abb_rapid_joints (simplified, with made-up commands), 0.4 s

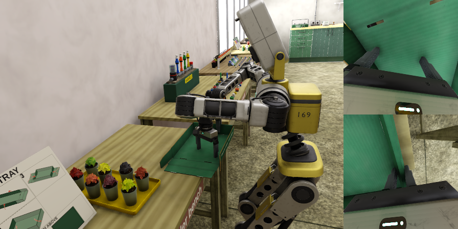R joints 95 69 -113 131 -102 74 -112, 315 -252 830, 1 1 -100, -8 -100 -1, 21. L joints 96 8 -114 106 90 -66 151, 337 -16 815, 0 0 -100, 82 -57 0, 110. Torso joints 361. Base. Camera 78 1131 1454, 33 -88 -35, -94 -32 -9
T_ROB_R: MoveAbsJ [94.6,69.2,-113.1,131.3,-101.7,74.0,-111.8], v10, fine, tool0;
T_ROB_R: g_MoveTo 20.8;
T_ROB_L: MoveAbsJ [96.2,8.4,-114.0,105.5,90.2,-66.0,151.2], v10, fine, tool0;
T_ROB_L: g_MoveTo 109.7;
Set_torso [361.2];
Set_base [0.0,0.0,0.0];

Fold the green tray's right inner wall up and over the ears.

T_ROB_R: MoveAbsJ [93.9,68.5,-114.0,130.1,-102.2,74.0,-112.1], v20, fine, tool0;
T_ROB_R: g_MoveTo 9.7;
T_ROB_L: MoveAbsJ [94.5,8.1,-115.4,104.2,89.3,-64.9,150.7], v30, fine, tool0;
T_ROB_L: g_MoveTo 110.0;
Set_torso [359.8];
Set_base [-0.1,0.0,0.0];
